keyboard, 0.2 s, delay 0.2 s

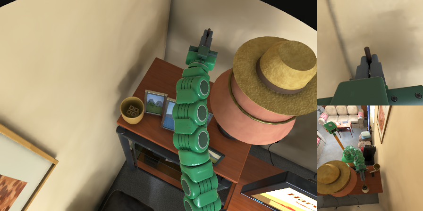R 204 728 587, 29 -7 96, 96 -3 -29, 8. Camera 1193, 4 92 40, 100 -4 0

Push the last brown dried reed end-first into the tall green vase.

> f2 w1 x2
